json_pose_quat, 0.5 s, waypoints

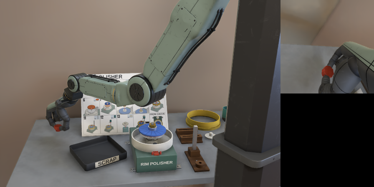R 716 235 54, 1 0 -100, 93 37 1, 13, tips 23 34 129, 23 77 131, 8 54 76, -13 50 68. Base. Camera -481 570 643, 80 -50 -34, -53 -85 1
{"arm": {"position": [0.716, 0.235, 0.054], "rotation": [0.002, 0.563, 0.827, 0.002], "gripper": 0.013, "thumb": [0.023, 0.034, 0.129], "index": [0.023, 0.077, 0.131], "middle": [0.008, 0.054, 0.076], "ring": [-0.013, 0.050, 0.068]}, "base": [0.000, 0.000, 0.000]}

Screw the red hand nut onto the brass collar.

{"arm": {"position": [0.716, 0.234, 0.074], "rotation": [0.001, 0.563, 0.827, 0.000], "gripper": 0.000, "thumb": [0.024, 0.046, 0.123], "index": [0.026, 0.063, 0.124], "ring": [-0.013, 0.052, 0.067]}}
